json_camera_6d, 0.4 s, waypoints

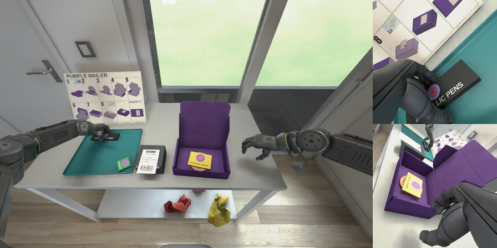R 253 119 549, -11 64 76, -83 -48 28, 40, tips 13 13 104, 18 66 105, 3 65 105, -11 66 102, -23 67 92. L -446 70 777, 0 71 71, 0 71 -71, 56, tips 13 -6 105, 17 -74 106, 4 -74 105, -11 -75 102, -23 -76 91. Base. Head 0 45. Camera 1416, 0 -71 -71
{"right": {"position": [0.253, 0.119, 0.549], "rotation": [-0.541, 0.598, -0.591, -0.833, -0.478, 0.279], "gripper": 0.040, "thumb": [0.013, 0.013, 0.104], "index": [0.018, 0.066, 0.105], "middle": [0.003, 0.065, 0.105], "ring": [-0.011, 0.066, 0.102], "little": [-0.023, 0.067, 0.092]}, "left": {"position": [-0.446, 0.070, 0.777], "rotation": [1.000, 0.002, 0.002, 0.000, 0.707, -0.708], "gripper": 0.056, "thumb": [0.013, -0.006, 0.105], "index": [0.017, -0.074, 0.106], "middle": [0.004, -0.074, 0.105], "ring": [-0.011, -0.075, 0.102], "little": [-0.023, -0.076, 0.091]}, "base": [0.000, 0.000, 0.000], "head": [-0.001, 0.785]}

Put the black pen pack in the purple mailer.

{"right": {"position": [0.254, 0.119, 0.549], "rotation": [-0.541, 0.598, -0.591, -0.833, -0.477, 0.280], "gripper": 0.040, "thumb": [0.013, 0.013, 0.104], "index": [0.018, 0.066, 0.105], "middle": [0.003, 0.064, 0.105], "ring": [-0.011, 0.066, 0.102], "little": [-0.023, 0.067, 0.092]}, "left": {"position": [-0.446, 0.071, 0.779], "rotation": [1.000, 0.002, 0.003, 0.000, 0.706, -0.708], "gripper": 0.058, "thumb": [0.013, -0.004, 0.105], "index": [0.017, -0.074, 0.105], "middle": [0.004, -0.074, 0.106], "ring": [-0.011, -0.075, 0.102], "little": [-0.023, -0.075, 0.092]}, "base": [0.000, 0.000, 0.000], "head": [-0.001, 0.784]}
